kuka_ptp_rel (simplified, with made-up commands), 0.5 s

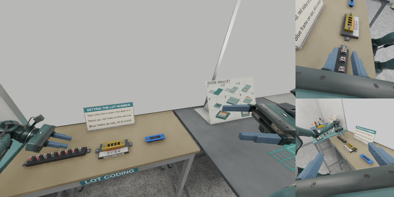R joints -24 46 58 123 -45 82 -50, 301 -329 307, 43 89 -15, 90 -43 3, 110. L joints 44 36 -16 59 -86 101 -86, 532 283 90, -1 -83 -56, -100 1 -1, 33. Torso joints 368. Base. Camera 118 -20 522, 85 -19 -49, -22 -98 0

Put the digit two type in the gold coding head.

L: PTP_REL {A1 -1.28, A2 0.12, A3 -0.67, A4 -6.65, A5 -0.69, A6 -1.51, A7 -7.35}
L: GRIP(29.7)
